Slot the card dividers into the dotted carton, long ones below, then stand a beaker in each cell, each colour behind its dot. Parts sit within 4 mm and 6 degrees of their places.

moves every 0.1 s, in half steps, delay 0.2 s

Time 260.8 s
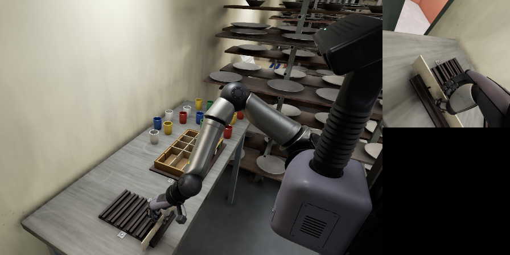C530 R481662375500600500403500522017t513525604i518554605m503555605r490554602e537565414

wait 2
Rt500502501i500498500m500498500r499498500
Rt500503500m500497499
Ri501497499
Rt500505499i500497499m500497499r500498500
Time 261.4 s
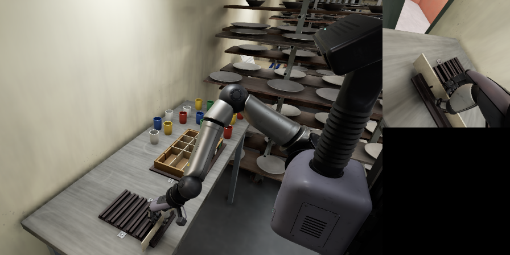C530 R481663375500600500403500522014t513526605i518553605m503553605r489553602e536567414

Ri500497499m500497499
Rt500504500
Rt500503500i500498500m500498500r500498500
Rt501504500i500498500m500498500
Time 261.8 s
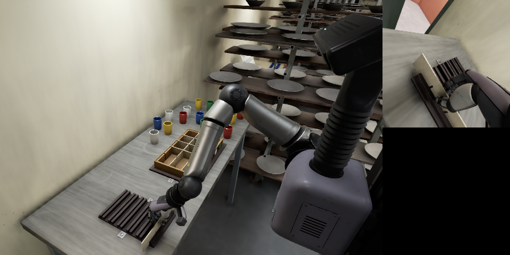C530 R481663375500600500403500522007t513530604i518550604m503550604r489551602e536567414

Rt501505499i500498500m500498500r500498500
Rt501505499i500497499m500497499r500498500
Rt501506498r500498500
Rt501507498i500496499m501497499r500498499
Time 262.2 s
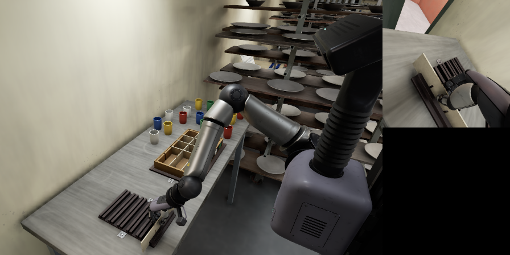C530 R481663375500600500403500522002t513534604i518549605m503548604r489549602e536567414

Rm501497499r501497499
Rt500505498
Rm500497498
Rm500497498r500498500
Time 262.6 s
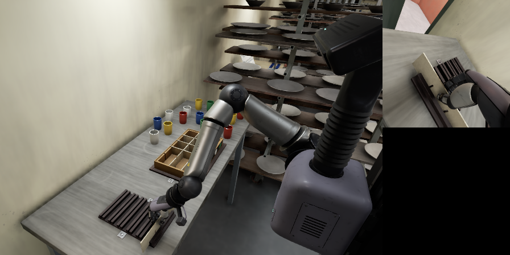C530 R481663375500600500403500522000t514535604i518548605m504546603r490546601e536567414

hold
hold
R500492500
R500482500
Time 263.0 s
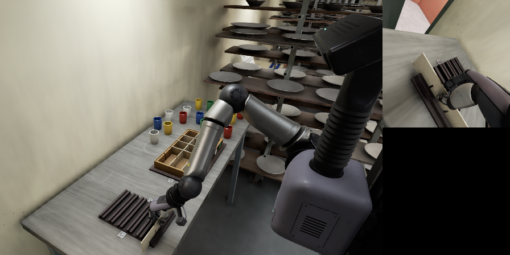C530 R481663375500600500403500522000t514535604i518548605m504545602r490544601e536567414

R502466499
R502454499
R501438498
R501428502500502500500
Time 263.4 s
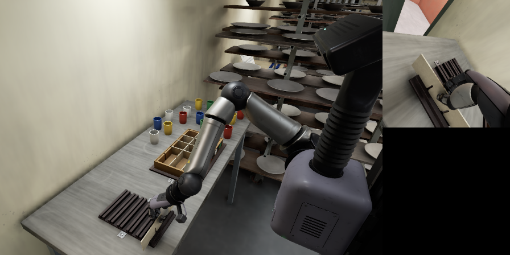C530 R481659375500600500403500522000t514535604i518548605m504545602r490544601e537565414

R505434520500506500500
R510448542500512500500
R513470561500524500500e533482530
R514484572500534500500e526490528
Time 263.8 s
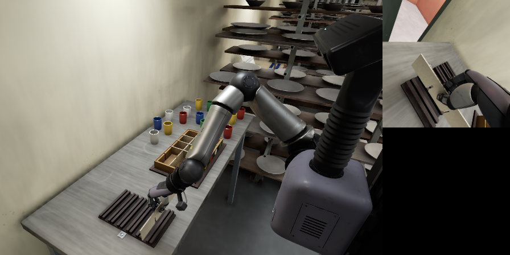C530 R481647379500600500403500526000t514535604i518548605m504545602r490544601e545556416

R515494574500542500500e519496524
R514498572502544501500e516496517
R514498572502546499500e513498514
R514498572501546498500
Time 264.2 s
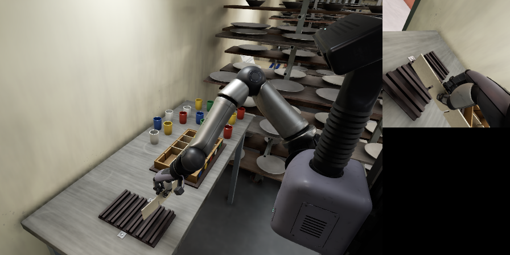C530 R483645390500600499410500544000t514535604i518548605m504545602r490544601e548554420

R515498574500546500500
R516500573500544500500
R516500573502544501500
R514498572502544501500
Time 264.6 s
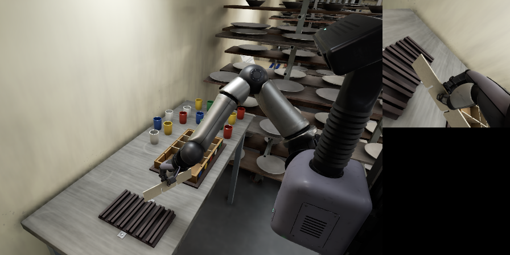C530 R486645404500600500427500568000t514535604i518548605m504545602r490544601e551554423

R513498574500546500500e509506519
R513498574500546500500e509510521
R514500572500544500500
R514500572502544501500
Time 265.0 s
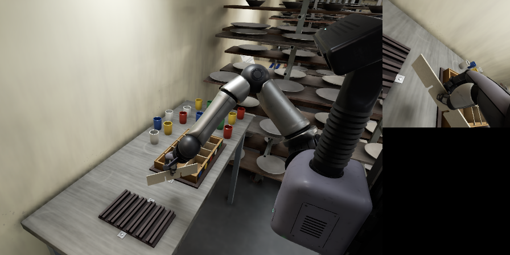C530 R488645419500600499452500588000t514535604i518548605m504545602r490544601e553555427

R516498573502544499500
R516498573501544498500
R516498573500544500500e503514519
R514500572500546500500e503518521
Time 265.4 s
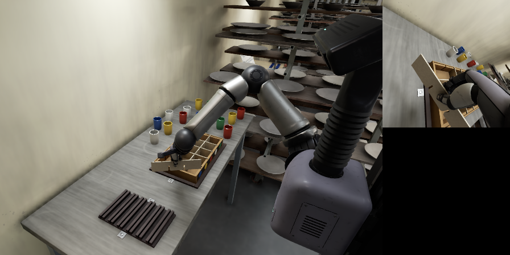C530 R490645431500600500474500597000t514535604i518548605m504545602r490544601e554556428

R514500572502546501500
R514500572500544500500
R515504574500540500500
R515510574500536500500
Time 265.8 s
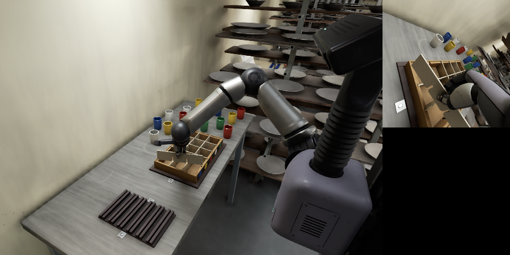C530 R493645445500600500503500600000t514535604i518548605m504545602r490544601e554559432

R514520557502524501500
R509524537
R504518516e499516510
hold
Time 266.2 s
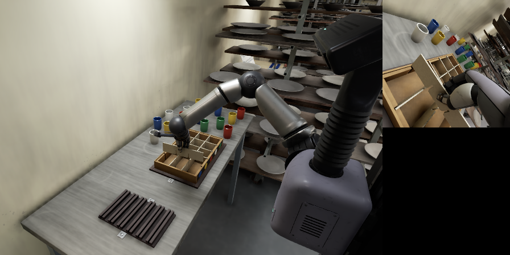C530 R495648457500600500522500597000t514535604i518548605m504545602r490544601e554562434

hold
hold
hold
hold
R499498496
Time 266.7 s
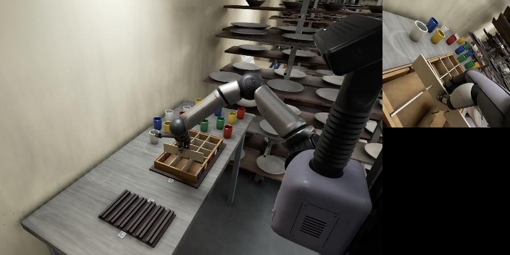C530 R495650459500600500523500597000t514535604i518548605m504545602r490544601e554564436

hold
hold
R501498496
R501498496
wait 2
R500506494508502502500
R500516492514504504500
R500520492512504503500
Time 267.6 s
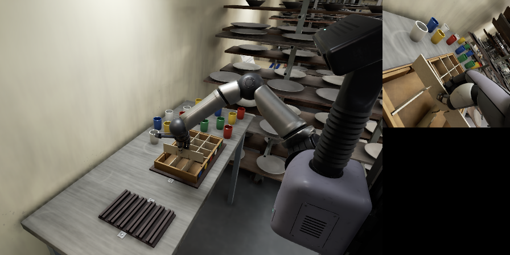C530 R495650458500600500522500597000t514535604i518548605m504545602r490544601e554564436

R501516496
R501508498
hold
R501500498
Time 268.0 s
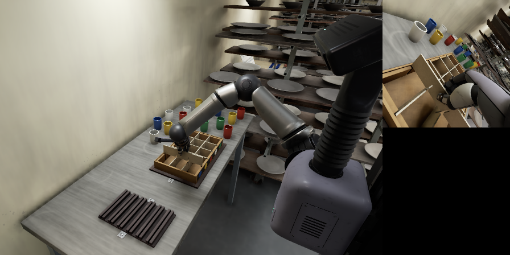C530 R495653458498600506525495597000t514535604i518548605m504545602r490544601e551565434

hold
hold
R501500498502500501500
R501502496
R501504496
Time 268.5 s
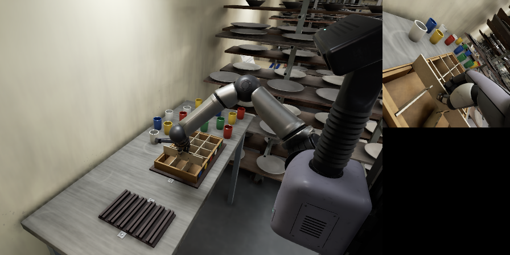C530 R495654458498600506525495597000t514535604i518548605m504545602r490544601e551565434

R501506496
R501504498
hold
hold
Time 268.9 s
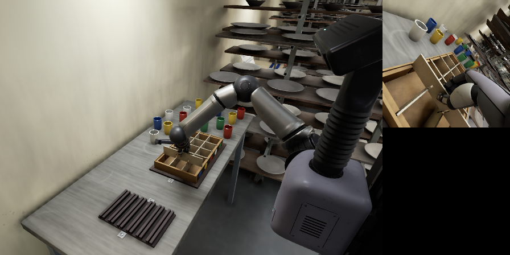C530 R495655458498600507525494597000t514535604i518548605m504545602r490544601e550566433

R501506498
R501514498502500501500
R501520498
R501520498
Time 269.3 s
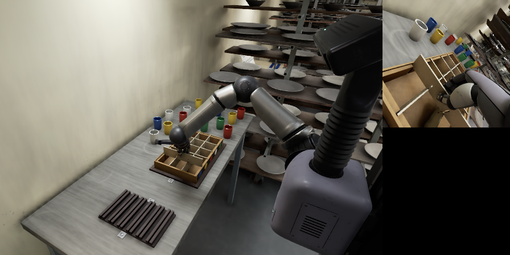C530 R495655458498600507525494597000t514535604i518548605m504545602r490544601e550566433

R502520499
R501518498
R501518498
R501518498
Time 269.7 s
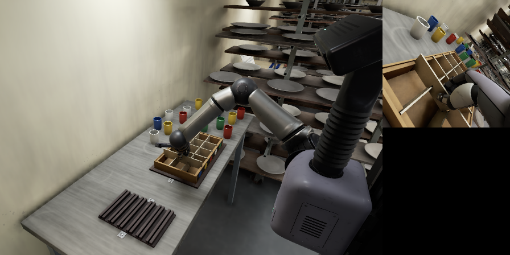C530 R495659458497600508525493597000t514535603i518548605m504545602r490544601e548568433

R501518498
R501518498e496516507
R501516498
R501514498
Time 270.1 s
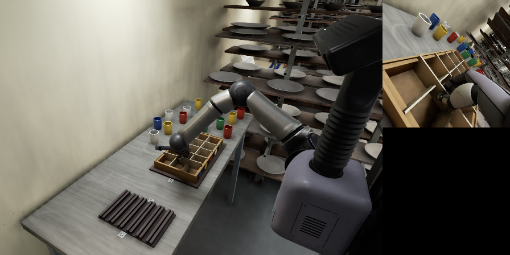C530 R495662458498600508525493597000t514535603i518548605m504545602r490544601e547570433

hold
R501504498
hold
hold
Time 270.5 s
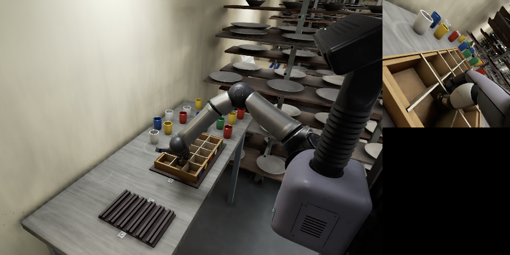C530 R495665458498600508525493597000t514535603i518548605m504545602r490544601e546572434

Rt500503499i500498500m500499500
R501498498t499500500i500499500m500499500
R501496498t500498500i500502500m500502500r500502500
R501492498t500497500i500503500m500503500r500503500
R501484498t500496500i500504500m500504500r500505500
R501472498
R501456498t500494500i500503500m500504501r500507501
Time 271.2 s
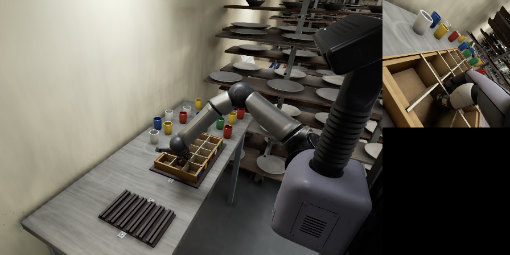C530 R495664458498600507525493597004t514532604i518550605m504547602r490546601e547571434

R501442498t499495501m500504502r500506501
R501428498t499495501i499502500m500504502
R501420498e529462499
R501432496r500501500
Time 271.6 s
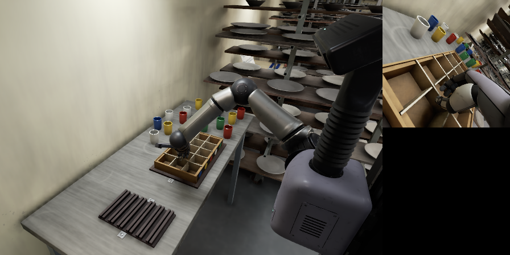C530 R495656458497600508525493597013t513526604i518553605m504552604r490553602e550566433

R501452496m500501501
R501474498
hold
hold
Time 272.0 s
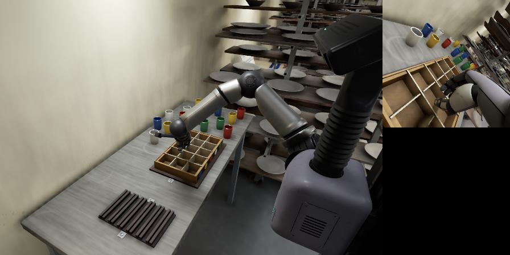C530 R495646458497600508525493597017t513525605i517554605m504554605r490554602e553561433

hold
hold
hold
B500496500
B500486500
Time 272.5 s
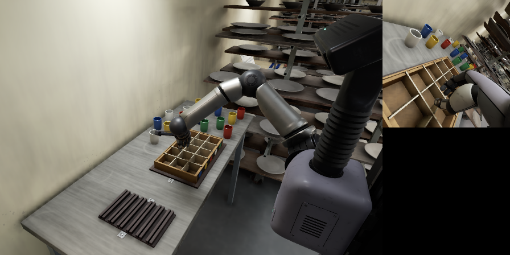C530 R495645458498600508525493597017t513524605i517554605m504554605r490555602e554561433

B500473500
B501460500
R505500505 B501449500
B501443500
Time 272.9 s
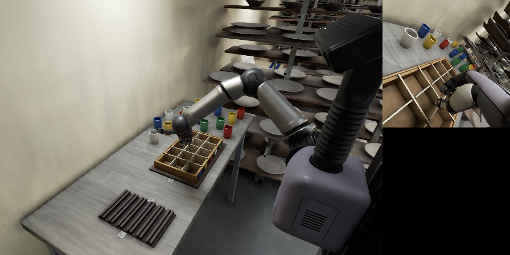C530 R498644464498600508525493597017t513524605i517554605m504554605r490555602e556561438

B501440499
B501441499
B501446500
B501455500
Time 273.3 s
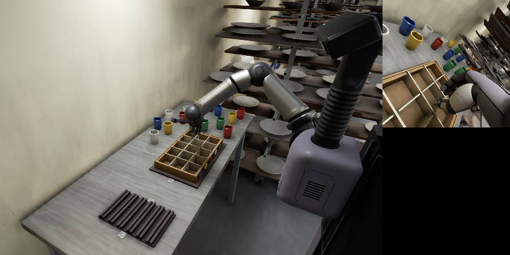C530 R511645491498600507525493597017t513524605i517554605m504554605r490555602e570561466

B501466500
B501478500
hold
hold
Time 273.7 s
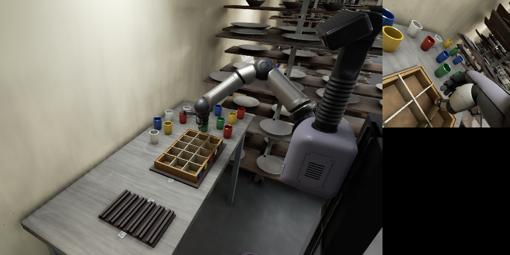C530 R518645505497600507525494597017t513524605i517554605m504554605r490555602e576561478

hold
hold
hold
hold
